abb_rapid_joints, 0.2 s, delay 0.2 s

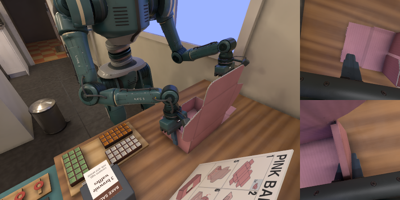R joints 25 11 -44 85 13 -85 44, 483 -84 22, 29 -3 -96, -4 -100 2, 9. L joints 13 18 0 104 18 -105 3, 456 309 107, 20 0 -98, -2 -100 0, 0. Torso joints 482. Base. Camera 694 -396 514, -62 51 -60, 65 76 -3
T_ROB_R: MoveAbsJ [25.3,10.7,-43.9,85.0,12.7,-85.1,43.7], vmax, fine, tool0;
T_ROB_R: g_MoveTo 8.8;
T_ROB_L: MoveAbsJ [13.4,17.6,0.5,103.5,18.4,-105.2,2.7], vmax, fine, tool0;
T_ROB_L: g_MoveTo 0.0;
Set_torso [482.2];
Set_base [0.0,0.0,0.0];

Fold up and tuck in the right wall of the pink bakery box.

T_ROB_R: MoveAbsJ [25.0,12.0,-43.0,83.2,13.3,-83.8,42.8], vmax, fine, tool0;
T_ROB_R: g_MoveTo 0.0;
T_ROB_L: MoveAbsJ [19.5,17.9,-1.2,94.8,19.1,-105.9,0.6], vmax, fine, tool0;
Set_base [-0.1,0.0,0.0];
